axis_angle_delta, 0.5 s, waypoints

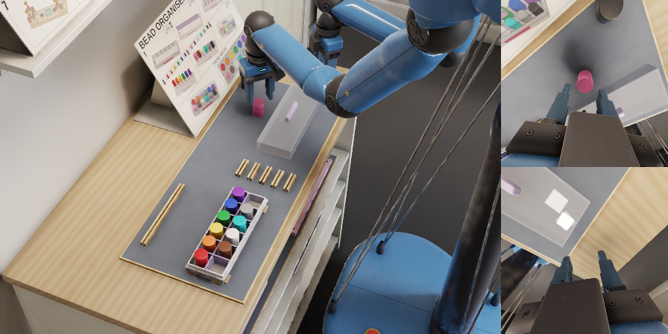R 404 -215 81, 0 0 -100, 70 -71 0, 46. L 526 -44 78, 0 0 -100, -71 -71 0, 46. Base. Camera -40 1305 1344, 28 -63 -72, -92 -40 -1

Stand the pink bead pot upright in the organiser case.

right position: 0.0 0.0 0.0
left position: 0.0 0.0 -2.5; rotation: -0.91 0.41 -0.05 0.1
base: 0.0 0.0 0.0
